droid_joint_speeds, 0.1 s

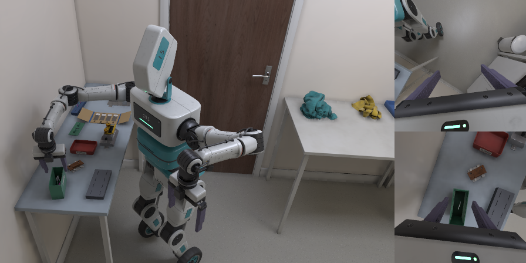R joints 94 29 -95 76 92 -101 -11, 517 -218 119, -13 -20 -97, -84 54 0, 73. L joints 5 118 8 95 120 -99 8, 351 488 313, 0 0 -100, -1 100 0, 128. Torso joints 380. Base. Camera 903 1020 1262, -59 -54 -60, -72 69 7

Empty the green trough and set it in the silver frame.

[-0.05, 0.00, -0.01, 0.00, -0.03, 0.05, 0.00, 0.43, 0.00, 0.00, 0.00, 0.00, 0.00, 0.00, 0.00, 0.00, -0.001, 0.000, 0.000, 0.00]
